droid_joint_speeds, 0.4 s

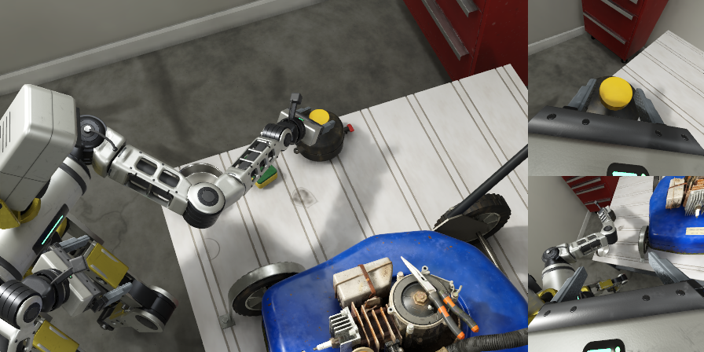R joints 97 40 -38 109 -60 89 21, 327 -69 550, 11 76 -64, 92 -32 -23, 110. L joints 69 -2 99 83 -56 -22 163, 403 683 123, 16 83 -54, 98 -19 -1, 68. Torso joints 258. Camera 966 -480 1823, -30 46 -83, 89 45 -7

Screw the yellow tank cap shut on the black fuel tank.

[-0.01, 0.00, 0.01, 0.00, 0.00, 0.00, 0.00, 0.00, 0.94, 0.44, 1.20, -0.15, -1.17, 1.11, 0.05, 0.39, 0.001]
